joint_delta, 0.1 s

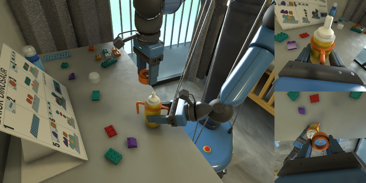R joints -29 20 82 0 -102 -144, 494 14 195, 0 0 -100, -13 -99 0, 57. L joints 3 7 43 93 -54 54, 497 57 56, 52 -79 -34, -84 -55 0, 59. Torso joints 815. Base. Camera 811 382 533, -46 -61 -64, -79 61 -2

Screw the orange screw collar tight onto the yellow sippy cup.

R474525432501548334495 L500500500499500500491 B500500500
